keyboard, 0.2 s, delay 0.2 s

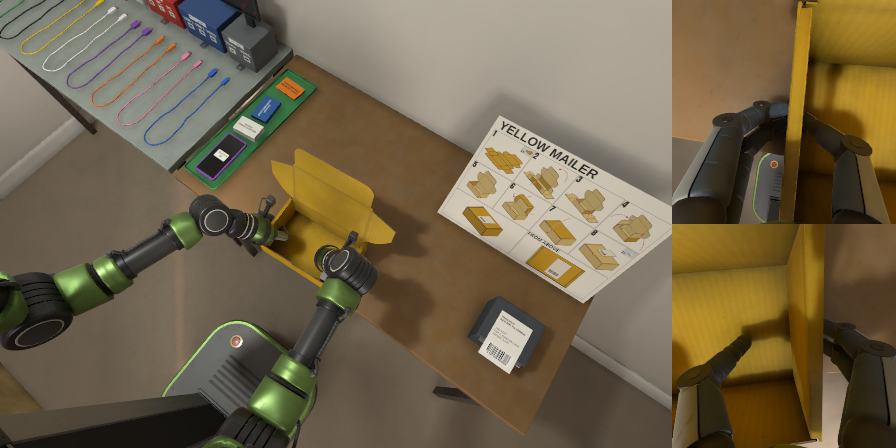R 5 933 252, 19 98 11, 83 -10 -54, 73, tips 0 -46 146, 12 44 147, -12 44 147. L -176 928 375, 18 88 43, 84 9 -54, 4, tips 0 20 143, 12 -2 141, -12 0 146. Base. Camera 1757, -1 93 38, 100 2 0

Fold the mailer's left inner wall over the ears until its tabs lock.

R> d7 f1 w23 e1 z6 thumb 0 3 -1 L> d8 w25 e1 x3
